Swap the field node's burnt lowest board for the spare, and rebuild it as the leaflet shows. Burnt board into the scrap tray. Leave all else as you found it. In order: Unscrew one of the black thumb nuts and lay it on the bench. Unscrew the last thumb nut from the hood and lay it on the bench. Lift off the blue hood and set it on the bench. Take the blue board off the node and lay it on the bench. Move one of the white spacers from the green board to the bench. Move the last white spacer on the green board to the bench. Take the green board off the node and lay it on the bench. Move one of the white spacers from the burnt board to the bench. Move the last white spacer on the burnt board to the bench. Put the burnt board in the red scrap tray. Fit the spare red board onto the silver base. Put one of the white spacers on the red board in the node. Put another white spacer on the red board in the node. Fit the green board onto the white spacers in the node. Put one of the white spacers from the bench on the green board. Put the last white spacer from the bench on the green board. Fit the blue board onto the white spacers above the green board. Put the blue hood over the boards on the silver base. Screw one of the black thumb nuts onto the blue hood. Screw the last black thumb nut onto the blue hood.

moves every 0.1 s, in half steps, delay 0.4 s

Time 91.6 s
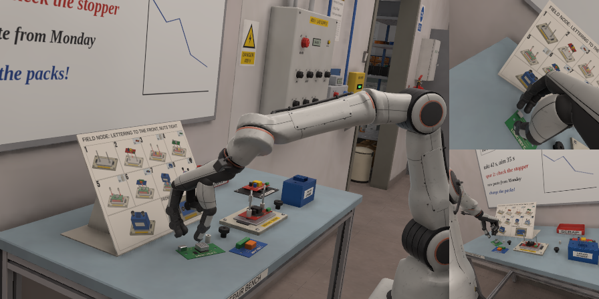C512 R488614532500600499416500553026t521544676i534591678m509592678r486558594l470555584e617531546

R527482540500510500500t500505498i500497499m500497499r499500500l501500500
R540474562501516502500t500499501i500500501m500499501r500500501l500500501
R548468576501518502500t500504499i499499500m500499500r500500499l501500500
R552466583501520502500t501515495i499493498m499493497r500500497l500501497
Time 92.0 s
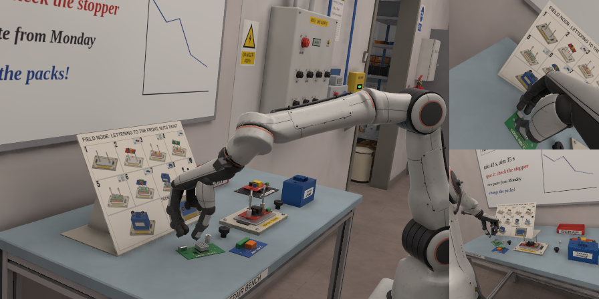C512 R488614533500600499416501554018t522548676i534587677m509589677r486557593l470555584e618530546

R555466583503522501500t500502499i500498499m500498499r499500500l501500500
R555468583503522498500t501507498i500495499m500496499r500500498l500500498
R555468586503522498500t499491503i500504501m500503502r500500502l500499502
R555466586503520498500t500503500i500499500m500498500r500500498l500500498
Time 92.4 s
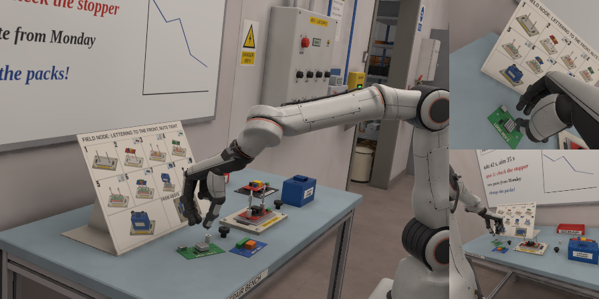C512 R497608547499600499423500564014t522551675i533586678m509586677r486557593l470555584e629527550

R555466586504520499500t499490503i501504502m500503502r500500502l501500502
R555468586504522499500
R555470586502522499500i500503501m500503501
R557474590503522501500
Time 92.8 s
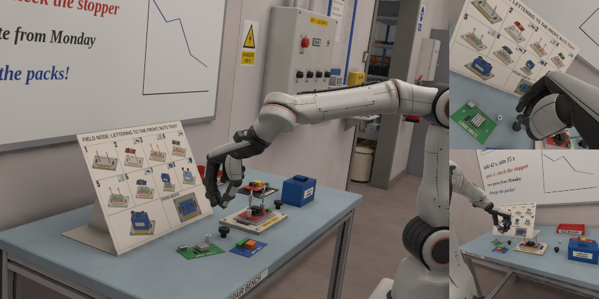C512 R509601566498600500434499575007t522555674i533583677m509583677r486557592l469555583e639526553

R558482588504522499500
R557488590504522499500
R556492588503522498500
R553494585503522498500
